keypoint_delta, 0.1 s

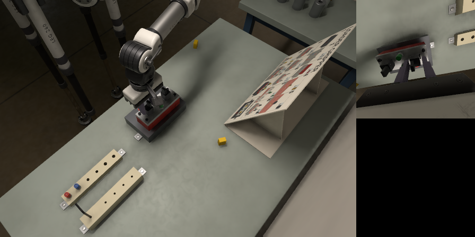R -108 699 451, 1 100 0, -68 1 -73, 33. Base. Camera 823, -1 87 50, 100 2 0

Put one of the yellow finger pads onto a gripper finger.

R501473499 B500500500
